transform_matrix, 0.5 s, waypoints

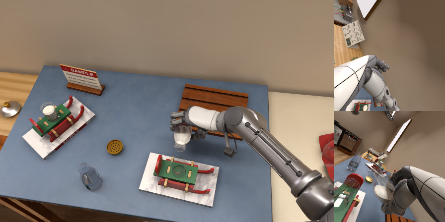R 498 -345 157, 19 38 -90, 49 76 43, 51, tips 13 16 134, 26 83 135, 7 84 135, -11 47 60. L 550 348 655, 58 -80 -17, -72 -60 35, 104, tips 9 10 133, 25 -112 135, 6 -113 135, -11 -113 131. Camera 28 -282 996, 55 -2 -83, -11 -99 -5
right matrix: -0.853 0.486 0.189 0.498 0.519 0.763 0.385 -0.345 0.042 0.427 -0.903 0.157; gripper: 0.051; thumb: 0.013 0.016 0.134; index: 0.026 0.083 0.135; middle: 0.007 0.084 0.135; ring: -0.011 0.047 0.060
left matrix: 0.380 -0.720 0.580 0.550 0.084 -0.597 -0.798 0.348 0.921 0.352 -0.166 0.655; gripper: 0.104; thumb: 0.009 0.010 0.133; index: 0.025 -0.112 0.135; middle: 0.006 -0.113 0.135; ring: -0.011 -0.113 0.131

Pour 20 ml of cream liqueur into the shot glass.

right matrix: -0.851 0.409 0.330 0.490 0.512 0.788 0.342 -0.346 -0.120 0.460 -0.880 0.149; gripper: 0.036; thumb: 0.014 0.041 0.129; index: 0.025 0.071 0.133; middle: 0.007 0.072 0.132; ring: -0.011 0.046 0.061
left matrix: 0.380 -0.720 0.580 0.551 0.085 -0.598 -0.797 0.348 0.921 0.352 -0.166 0.654
